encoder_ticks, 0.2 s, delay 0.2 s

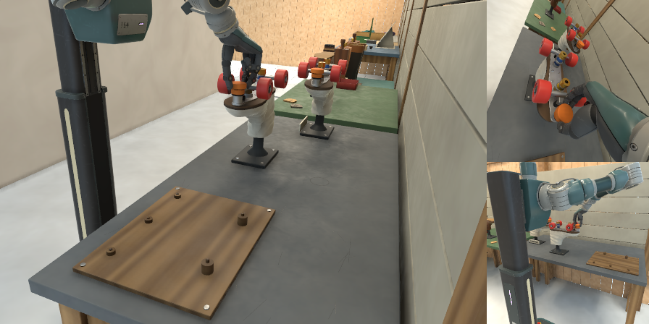R joints 116 52 -124 116 104 -34 -9, 481 -75 1020, 1 1 -100, 44 90 1, 36, tips 15 20 125, 24 71 126, 6 70 126, -10 40 66, -22 39 59. Torso joints 727. Base. Camera 814 -921 1199, -32 86 -40, 93 36 5
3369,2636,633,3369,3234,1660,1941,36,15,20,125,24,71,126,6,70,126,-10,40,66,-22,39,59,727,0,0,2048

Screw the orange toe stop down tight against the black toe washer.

3351,2647,669,3446,2905,1594,2438,17,20,65,107,21,48,118,5,49,117,-10,40,61,-20,39,56,727,0,0,2048
